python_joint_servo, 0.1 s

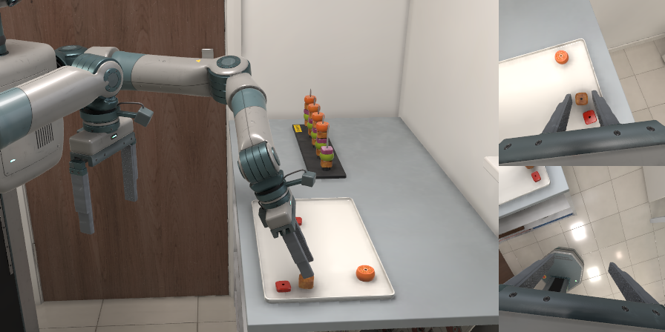R joints 107 44 -87 121 -71 96 -101, 486 -193 1075, 0 0 -100, 0 -100 0, 128. L joints 92 12 -106 74 -108 73 87, 790 68 881, 38 14 -91, 34 -94 0, 47. Torso joints 673. Base. Camera 1162 -1058 1644, -37 83 -41, 91 41 0
right.servo_j([1.871, 0.766, -1.511, 2.119, -1.247, 1.683, -1.763])
right.gripper.move(0.128)
left.servo_j([1.614, 0.218, -1.843, 1.287, -1.888, 1.280, 1.513])
left.gripper.move(0.047)
torso.move(0.673)
base.move(0.000, 0.000, 0.000)

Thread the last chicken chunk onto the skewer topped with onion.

left.servo_j([1.614, 0.224, -1.843, 1.292, -1.889, 1.279, 1.514])
